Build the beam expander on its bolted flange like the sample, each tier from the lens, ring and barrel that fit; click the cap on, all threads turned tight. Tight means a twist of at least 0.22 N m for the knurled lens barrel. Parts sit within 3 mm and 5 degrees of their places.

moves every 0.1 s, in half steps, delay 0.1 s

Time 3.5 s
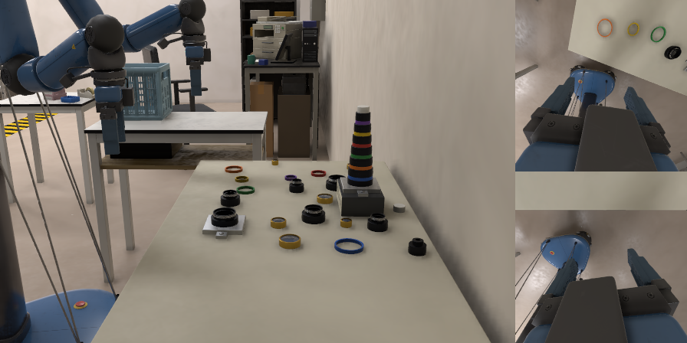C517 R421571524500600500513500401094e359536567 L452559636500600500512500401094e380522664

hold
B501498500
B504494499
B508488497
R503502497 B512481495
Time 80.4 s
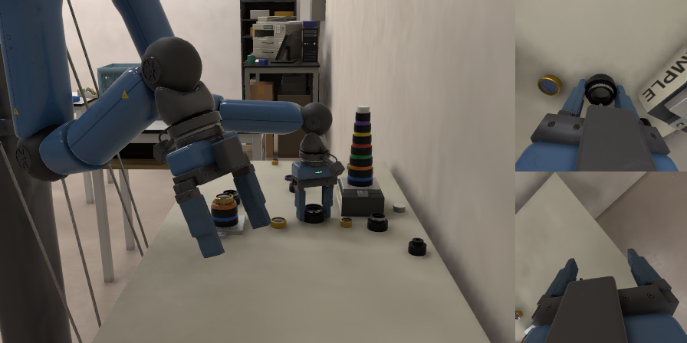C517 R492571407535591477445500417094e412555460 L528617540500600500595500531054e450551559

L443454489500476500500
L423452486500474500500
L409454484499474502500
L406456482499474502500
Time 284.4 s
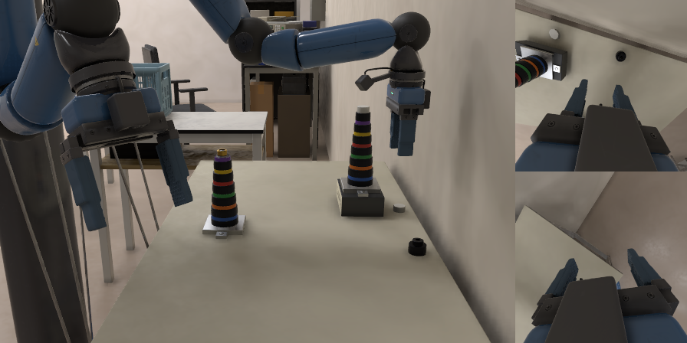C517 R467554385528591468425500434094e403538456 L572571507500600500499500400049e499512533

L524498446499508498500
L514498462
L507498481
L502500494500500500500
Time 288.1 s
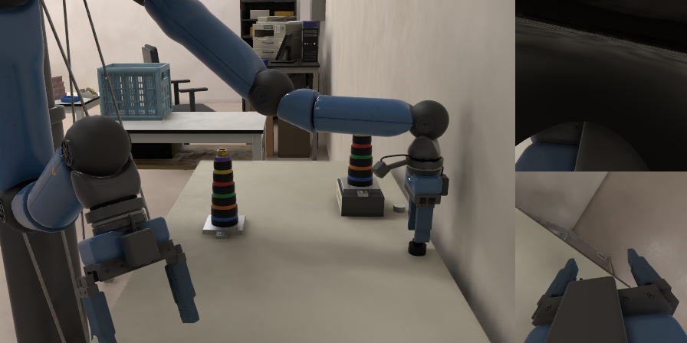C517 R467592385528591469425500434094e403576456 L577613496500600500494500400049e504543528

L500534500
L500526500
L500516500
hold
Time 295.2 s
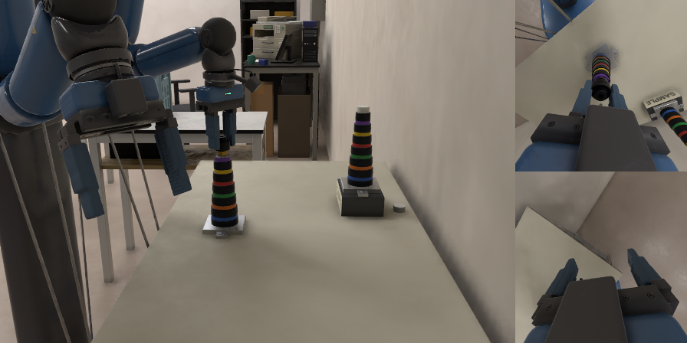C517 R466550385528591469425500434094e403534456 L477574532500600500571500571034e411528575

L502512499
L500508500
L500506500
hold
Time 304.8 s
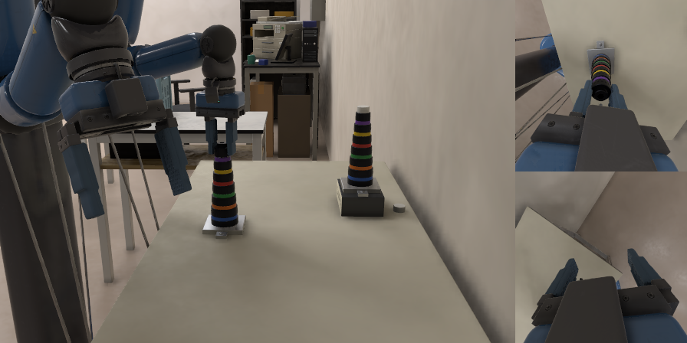C517 R466550385528591469425500434094e403534456 L477577531500600500587500451033e411528575

L500498500500610500500
L500498500500610500500
L502498501500608500500
L502498501500608500500
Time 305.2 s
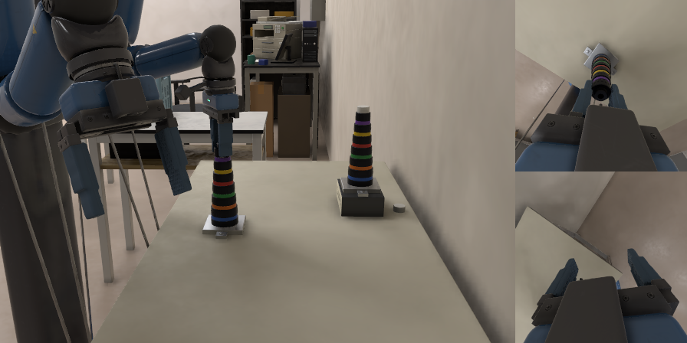C517 R466550385528591469425500434094e403534456 L477577531500600500522500402033e411528575

L502498501500608500500
L502498501500608500500
L500498500500608500500
L501498498500610500500
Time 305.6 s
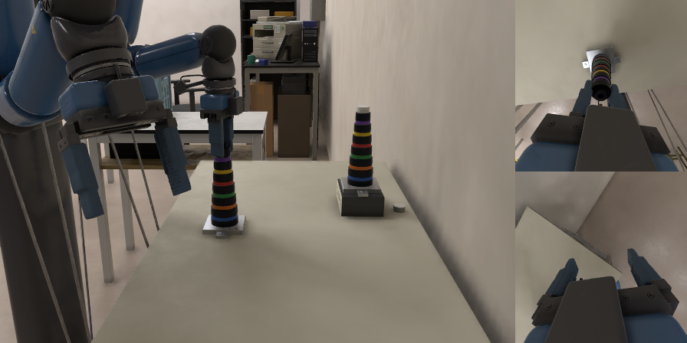C517 R466550385528591469425500434094e403534456 L477577532500600500443500418033e411528575

L501498498500610500500
R500500500 L501498498500608500500
L501498498500608500500
L501498498500610500500
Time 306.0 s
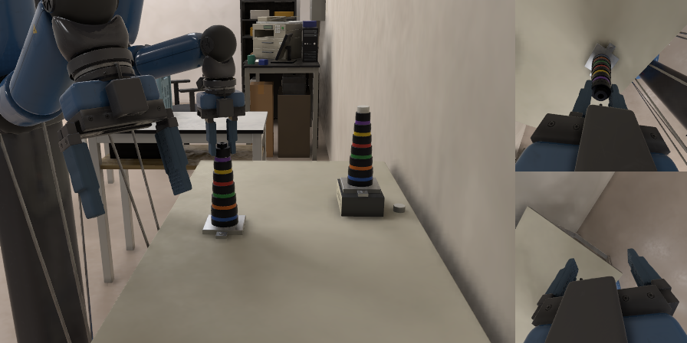C517 R467550385528591468425500434094e403534456 L477577532500600500401500488033e411528575

L501498498500608500500
L501496498500608500500
L501496498500610500500
L501496498500610500500
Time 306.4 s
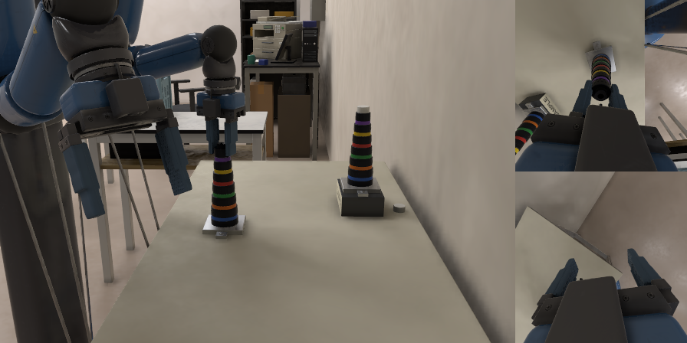C517 R467550385528591469425500434094e403534456 L477577532500600500425500566033e411528575

L500496500500608500500
L500496500500608500500
L498496499500610500500
L498496499500602500510
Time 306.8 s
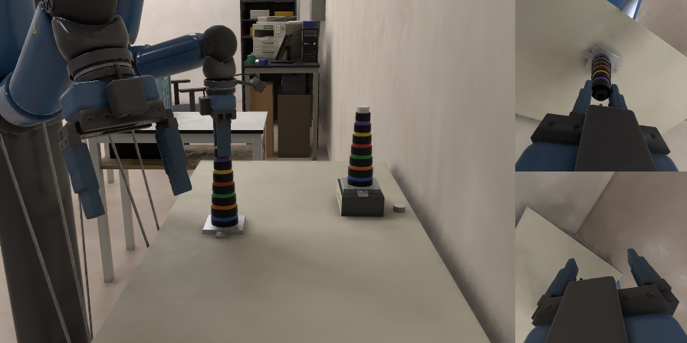C517 R467550385528591469425500434094e403534456 L477577531500600500499500600033e411528575

L500496500500562500509
hold
hold
L498500499500492500500
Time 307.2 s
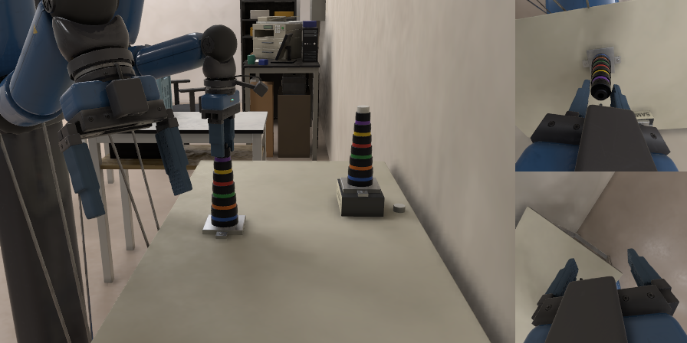C517 R467550385528591469425500434094e403534456 L477576531500600500536500593042e411528575

L500500500500454500500
L500500500500412500500
L500500500500394500500
L500500500500392500500
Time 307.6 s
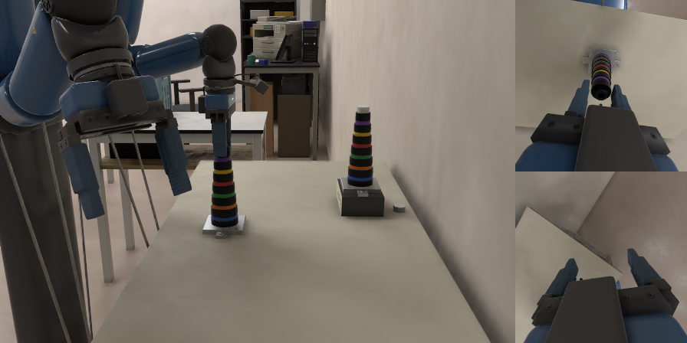C517 R467550385528591469425500434094e403534456 L477576531500600500491500600042e411528575

L499500502500392500500
L500500500500392500500
L498500499500392500500
L500500500500392500500
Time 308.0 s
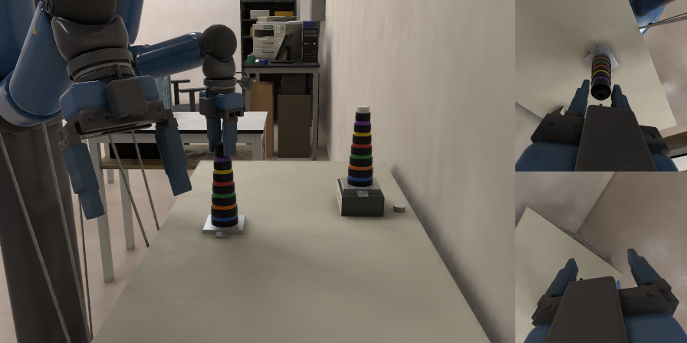C517 R466550385528591469425500434094e403534456 L477576531500600500420500560042e411528575

L500500500500390500500
L500498500500392500500
L500498500500392500500
L500500500500392500500
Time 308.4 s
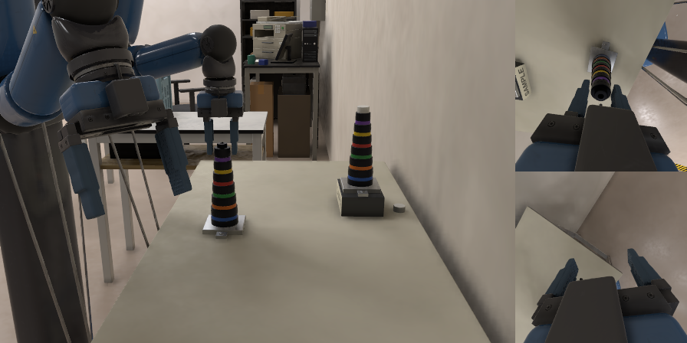C517 R467550385528591469425500434094e403534456 L477576531500600500402500481042e411528575

L500500500500392500500
L500500500500392500500
L500500500500392500500
L500500500500390500500
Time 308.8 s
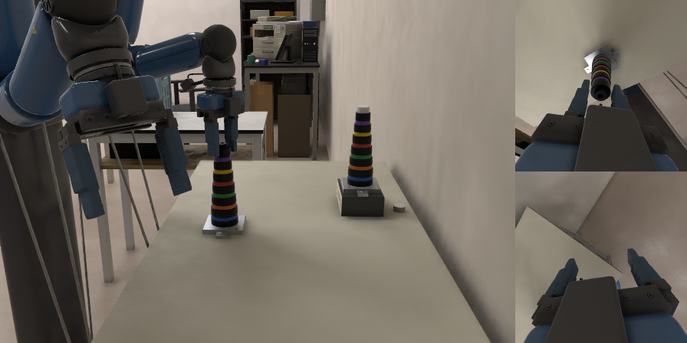C517 R467550385528591469425500434094e403534456 L477576531500600500448500414042e411528575

L500498500500390500500
L500498500500392500500
L500500500498392499500
L500500500498392499500
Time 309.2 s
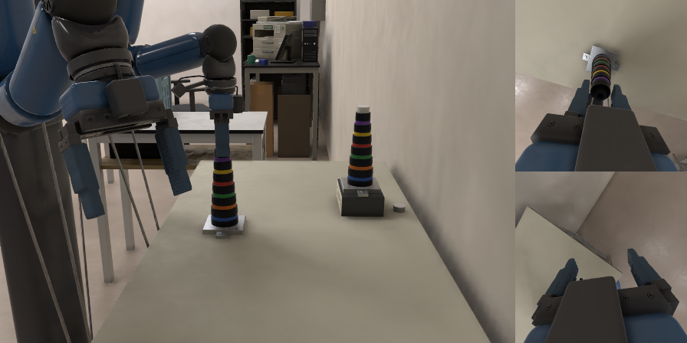C517 R467550385528591469425500434094e403534456 L477576531500600500529500404042e411528575

L498500499500392500500
L500500500500392500500
L500500500500392500500
L500498500500392500500
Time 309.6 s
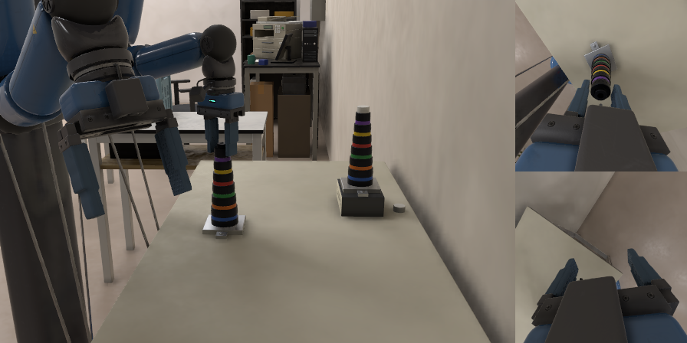C517 R467550385528591469425500434094e403534456 L477576531500600500591500458042e411528575

L500498500500392500500
L500500500500390500500
L500500500500390500500
L500500500500400500500
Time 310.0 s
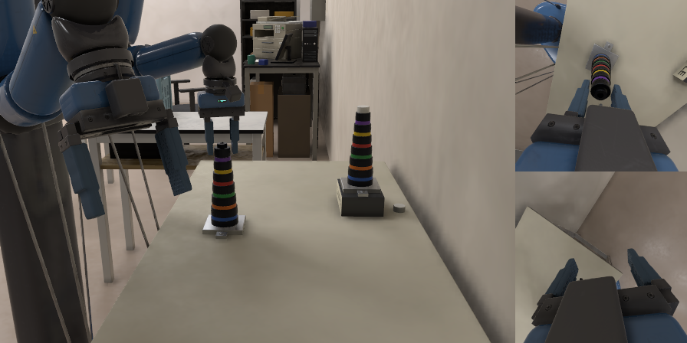C517 R467550385528591469425500434094e403534456 L477576531500600500592500539042e411528575

L500500500500438500500
hold
hold
L500498500500500500484
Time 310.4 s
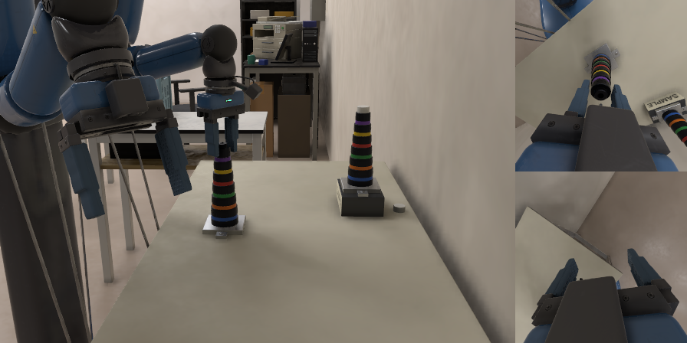C517 R467550385528591469425500434094e403534456 L477576531500600500571500571042e411528575

hold
L500500500
hold
hold
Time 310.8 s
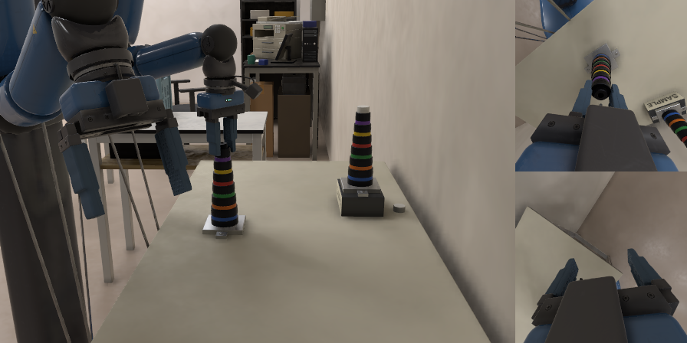C517 R467550385528591469425500434094e403534456 L477576531500600500571500571033e411528575

hold
hold
L500500500500500500490
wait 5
L500500500500546500500
L500500500500594500500
L500500500500608500500
L500500500500608500500
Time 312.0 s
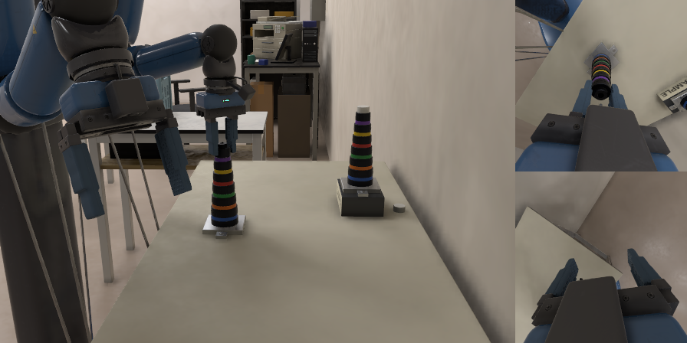C517 R466550385528591469425500434094e403534456 L477576531500600500595500532033e411528575

L500500500500608500500
L500500500500608500500
L500500500500610500500
L500500500500610500500
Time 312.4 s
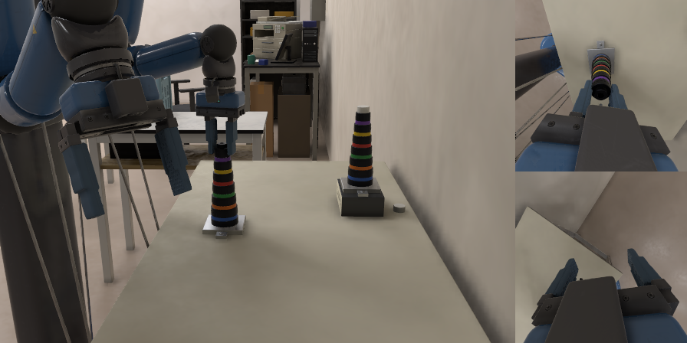C517 R466550385528591469425500434094e403534456 L477576531500600500588500452033e411528575

L502500501500608500500
L502500501500608500500
L502500501500608500500
L502500501500610500500
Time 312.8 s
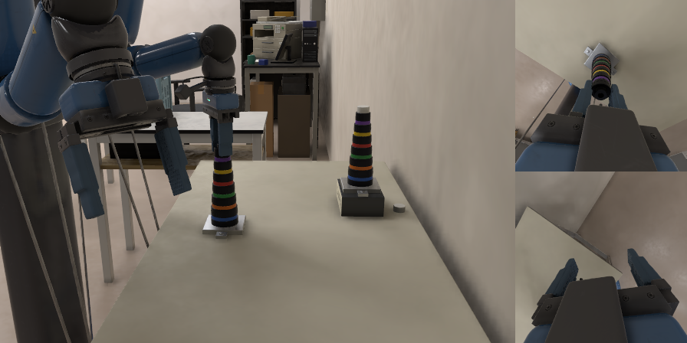C517 R466550385528591469425500434094e403534456 L477576531500600500522500403033e411528575

L502500501500610500500
L502500501500608500500
L501500498500608500500
L501500498500608500500
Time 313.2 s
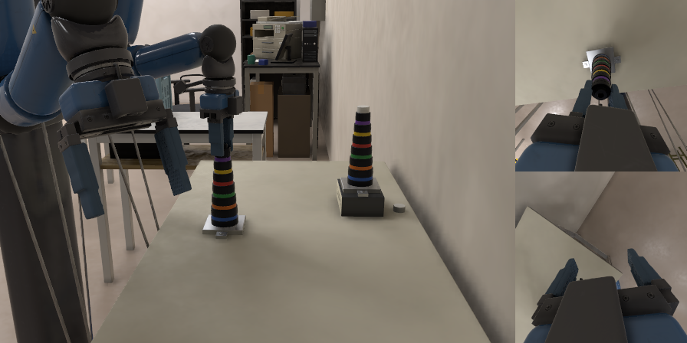C517 R466550385528591469425500434094e403534456 L477576532500600500443500418033e411528575

L501500498500608500500
L501500498500610500500
L501500498500610500500
L501498498500608500500
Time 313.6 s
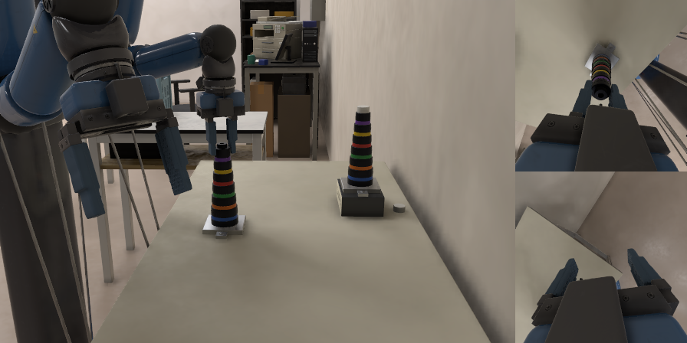C517 R467550385528591468425500434094e403534456 L477576532500600500401500488033e411528575

L501498498500608500500
L501498498500610500500
L501498498500610500500
L501498498500608500500
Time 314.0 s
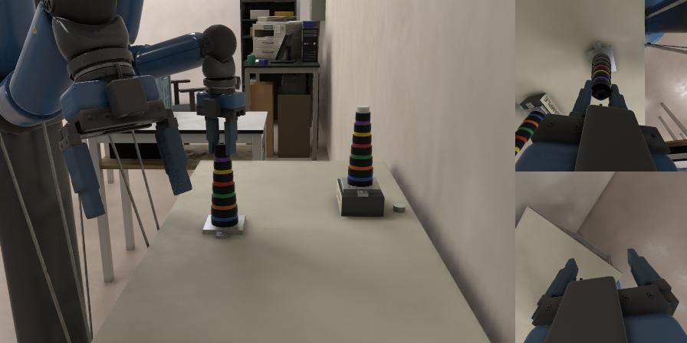C517 R467550385528591468425500434094e403534456 L477576532500600500425500566033e411528575

L500498500500608500500
L498498499500608500500
L498498499500608500500
L498498499500602500510
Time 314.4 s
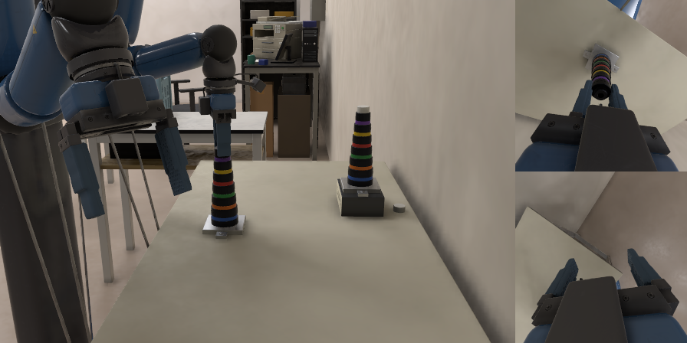C517 R467550385528591469425500434094e403534456 L477577531500600500498500600033e411528575

L498498499500564500509
hold
hold
L500500500500492500500
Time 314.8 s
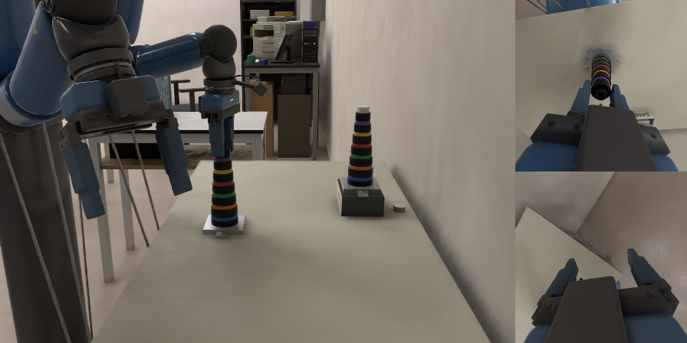C517 R467550385528591469425500434094e403534456 L477576531500600500536500593043e411528575

L500500500500454500500
L500500500500412500500
L500500500500394500500
L500500500500392500500
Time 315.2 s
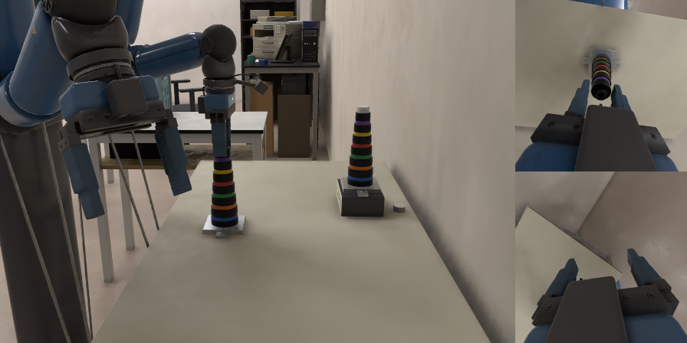C517 R467550385528591469425500434094e403534456 L477576531500600500491500600042e411528575

L500500500500392500500
L500500500500392500500
L500498500500390500500
L500498500500390500500
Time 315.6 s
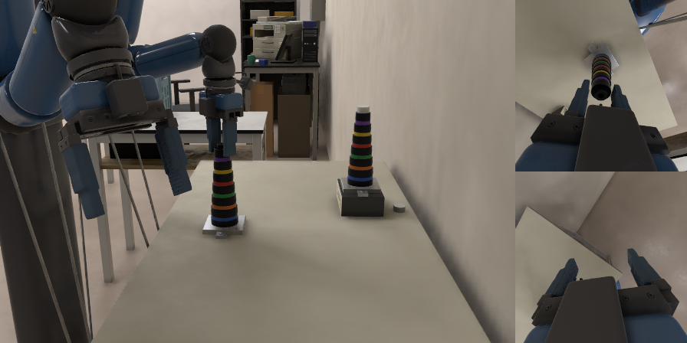C517 R466550385528591469425500434094e403534456 L477576531500600500420500560042e411528575

L500500500500392500500
L499500502500392500500
L499500502500392500500
L500500500500400500500
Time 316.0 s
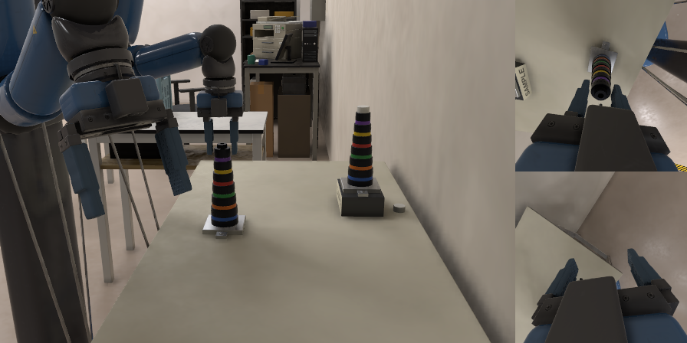C517 R467550385528591469425500434094e403534456 L477576531501600500402501481042e411528575

L500500500499438502500
L500500500499478502500
hold
L500498500500500500484
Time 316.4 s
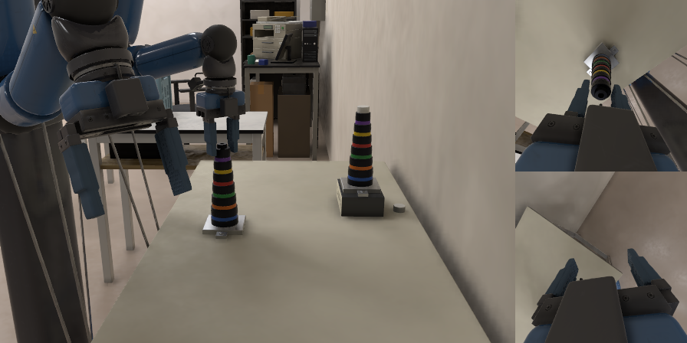C517 R467550385528591469425500434094e403534456 L477576531500600500416500445042e411528575

L500498500
hold
hold
hold
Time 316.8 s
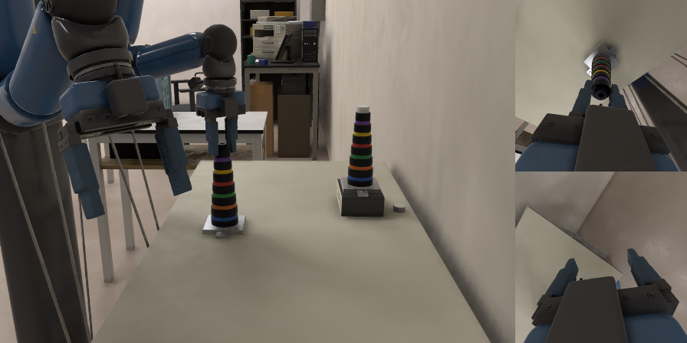C517 R466550385528591469425500434094e403534456 L477576531500600500416500445034e411528575

hold
hold
L500500500500502500490
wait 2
L500500500500544500500
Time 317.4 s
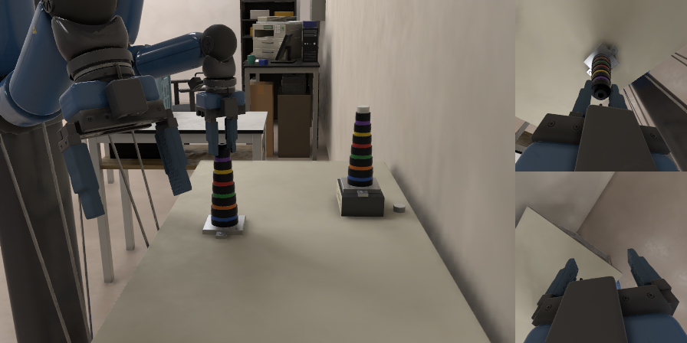C517 R467550385528591469425500434094e403534456 L477576531500600500416500446033e411528575

L500500500500588500500
L500500500500602500500
L500500500500602500500
L500500500500602500500
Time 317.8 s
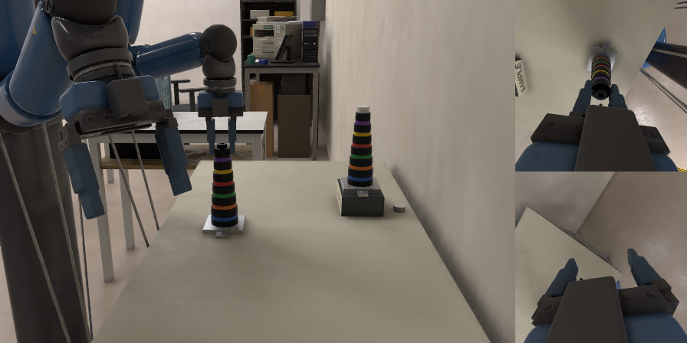C517 R467550385528591469425500434094e403534456 L477576531500600500401500515033e411528575

L500500500500604500500
L500500500500604500500
L500500500500604500500
L500500500500604500500
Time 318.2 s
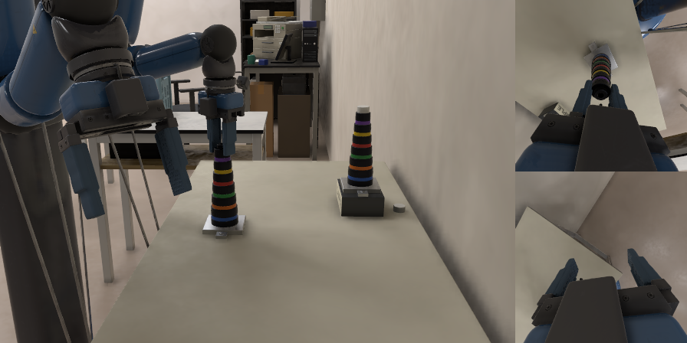C517 R467550385528591469425500434094e403534456 L477576531500600500442500581033e411528575

L500500500500596500500
L500500500500562500500
L500500500500524500490
hold
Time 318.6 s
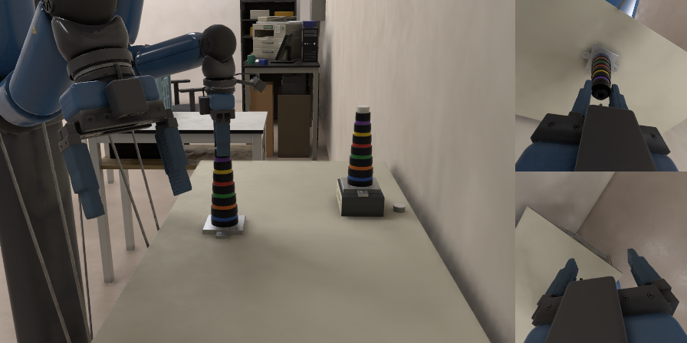C517 R467550385528591469425500434094e403534456 L477576531500600500484500599034e411528575

hold
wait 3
L500500500500516500500
L500500500500526500500
L500500500500518500500
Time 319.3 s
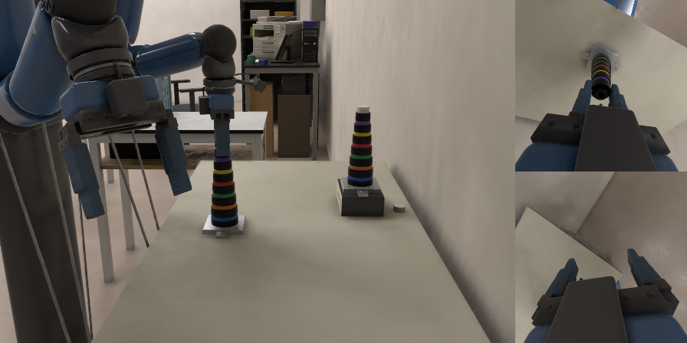C517 R467550385528591469425500434094e403534456 L477576531500600500491500600034e411528575

hold
L500500500500502500500
hold
L500500500500502500500
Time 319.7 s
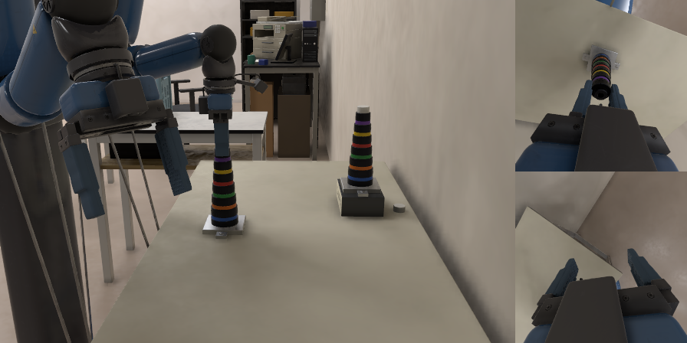C517 R467550385528591469425500434094e403534456 L477576531500600500497500600034e411528575

L500500500500514500500
L500500500500524500500
L500500500500518500500
hold
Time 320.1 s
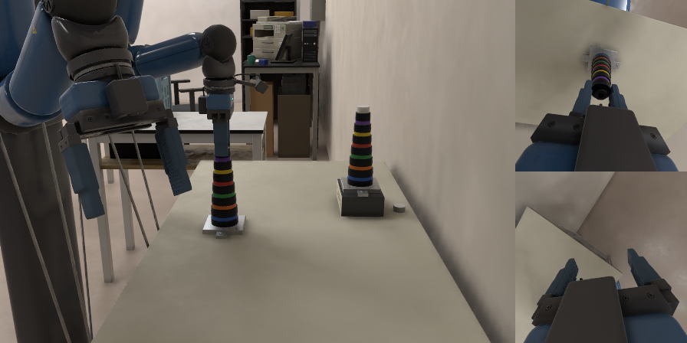C517 R467550385528591469425500434094e403534456 L477576531500600500506500600034e411528575

hold
L498500499500504500510
L498500499500502500509
hold
hold
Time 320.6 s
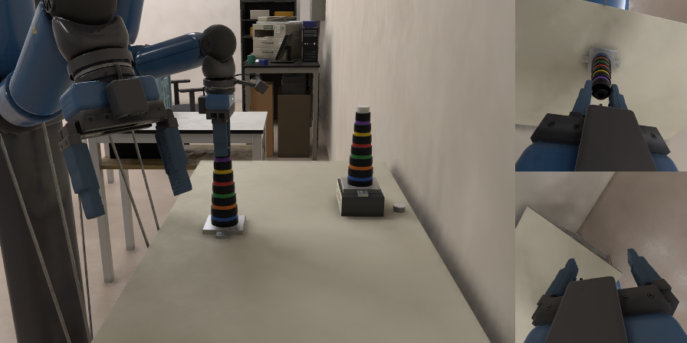C517 R467550385528591469425500434094e403534456 L478576531500600500508500600033e411528575

hold
hold
hold
hold
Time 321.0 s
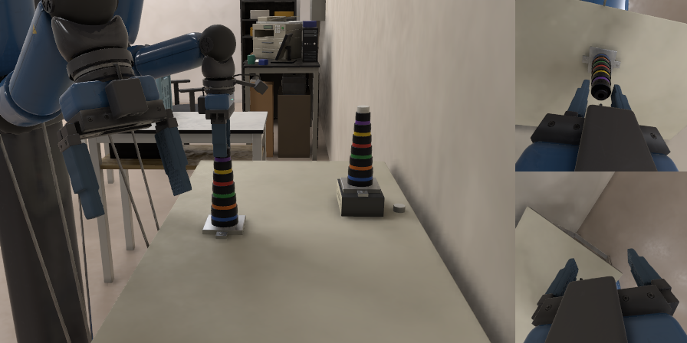C517 R466550385528591469425500434094e403534456 L477576531500600500509500600042e411528575

L502484501500480500500
L502468501500454500500
L510462501500430500500
L522466502500410500500
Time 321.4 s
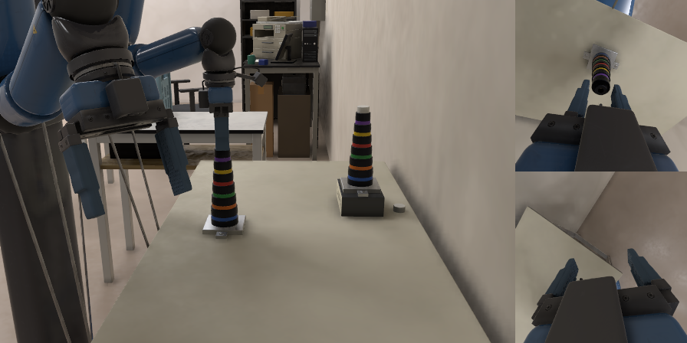C517 R467550385528591469425500434094e403534456 L478571532500600500476500597042e412528574

L545484501502402501500
L567500503504402499496
L577510506507402498500
L579512506507400496500
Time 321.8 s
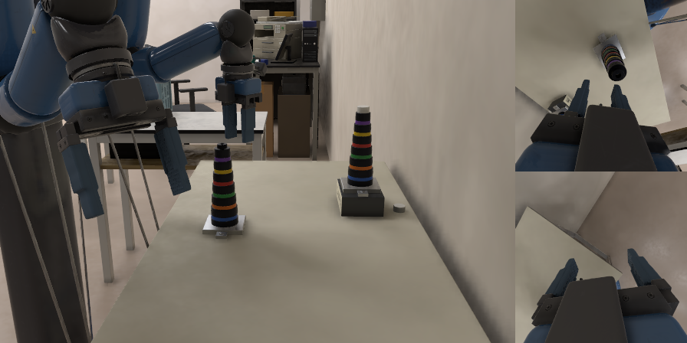C517 R466550385528591469425500434094e403534456 L491570532500600503416499554042e422532565

L577512508505400495500
L577510508506402493500
L577508508506402491500
L577506508507402489500
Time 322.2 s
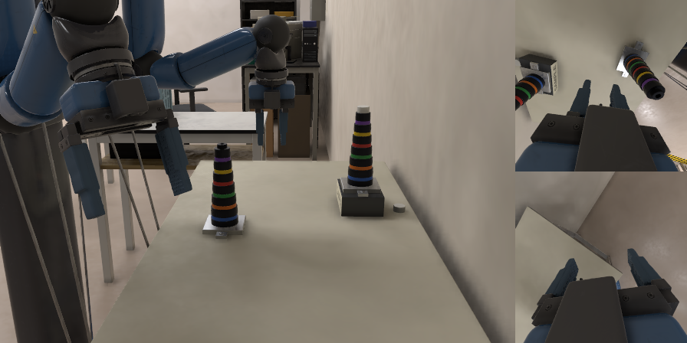C517 R467550385528591469425500434094e403534456 L509572534500600508402502480038e437534557

L577506508505402489500
L576504510505400489500
L576502510505402487500
L578502510506402485500
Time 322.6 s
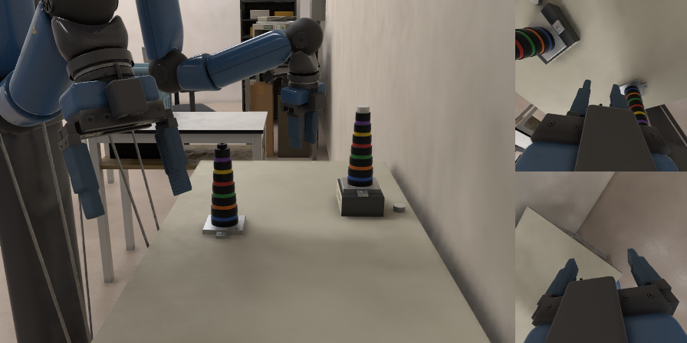C517 R467550385528591469425500434094e403534456 L526573535501599513443511418038e452534552

L578502510504402485500
L576500510505402483500
L576500510505402483500
L576502511505402481500
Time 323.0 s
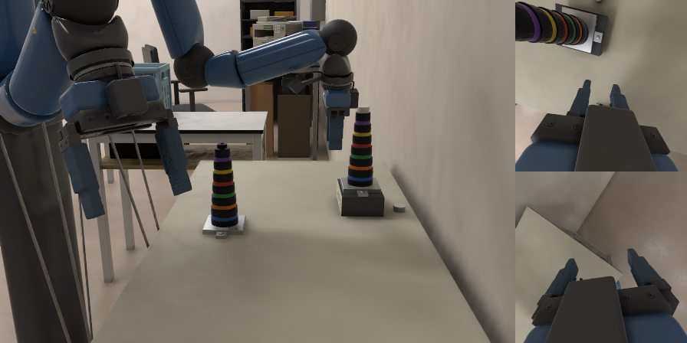C517 R467550385528591469425500434094e403534456 L543574537501598517517517403038e467530548

L577502514505402481500
L576502516504404478500
L575504520504404476500
L573504523504406476500
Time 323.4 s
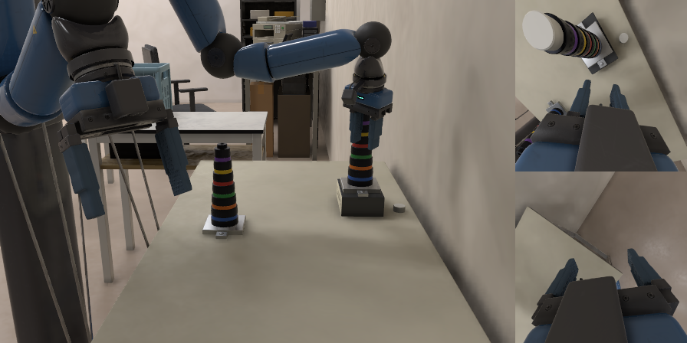C517 R467550385528591469425500434094e403534456 L561575541502597522580512442038e482523546

L571504529506420479500
L568506532505438483500
L559506534503460488500
L549506534502480492500
